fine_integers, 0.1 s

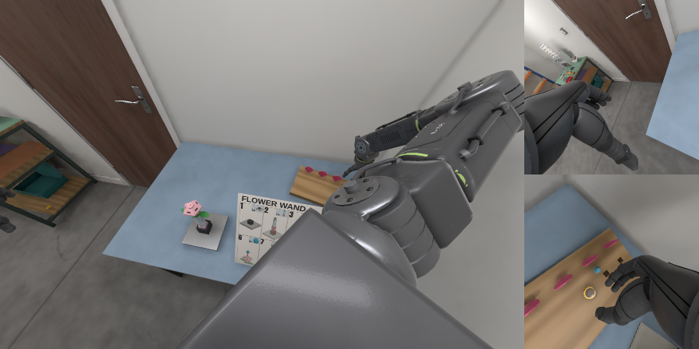R 171 -642 141, 37 24 -89, -77 -46 -45, 32, tips 13 17 105, 20 62 105, 5 62 105, -8 34 55, -18 33 50. L 575 196 425, 0 0 -100, -100 0 0, 81, tips 13 10 103, 18 -89 104, 3 -90 105, -11 -90 102, -24 -88 86. Base. Head -44 51. Camera 106 -54 741, 45 -44 -78, -70 -72 0
17144,-64216,14067,-23615,13399,-2924,3233,1276,1679,10474,1991,6186,10509,533,6158,10524,-826,3360,5523,-1805,3252,5047,57454,19617,42538,22224,-22204,-41,8060,1271,1036,10330,1771,-8908,10424,336,-8959,10523,-1051,-9008,10211,-2365,-8792,8571,0,0,0,-7738,8973

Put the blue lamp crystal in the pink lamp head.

14740,-67731,11057,-25488,16178,-861,3204,1305,1723,10395,1990,6196,10511,531,6174,10451,-837,3396,5532,-1701,3253,4981,57493,19613,42515,22220,-22203,-32,8060,1271,1036,10330,1771,-8908,10424,336,-8959,10523,-1051,-9008,10211,-2365,-8792,8571,1,-2,2,-7736,8973
